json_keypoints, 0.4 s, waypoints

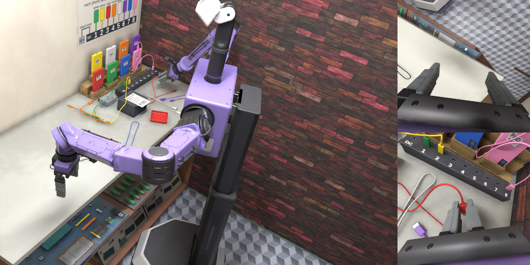R 351 -624 88, 66 -20 -72, 16 -90 40, 15. L 450 421 199, 0 0 -100, 0 100 0, 94. Base. Camera 31 1331 1215, 2 -80 -59, -97 -15 18
{"right": {"points": [271.1, -600.6, 174.2, 347.8, -608.6, 80.6, 353.4, -640.2, 94.5]}, "left": {"points": [449.7, 420.7, 319.3, 449.7, 477.6, 199.2, 449.7, 363.6, 199.3]}, "base": [0.0, 0.0, 0.000]}

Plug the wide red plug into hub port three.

{"right": {"points": [326.1, -562.6, 117.9, 437.4, -588.6, 79.8, 432.0, -607.7, 82.5]}, "left": {"points": [449.8, 420.3, 319.4, 449.8, 477.3, 199.3, 449.8, 363.3, 199.4]}, "base": [0.2, 0.0, 0.000]}
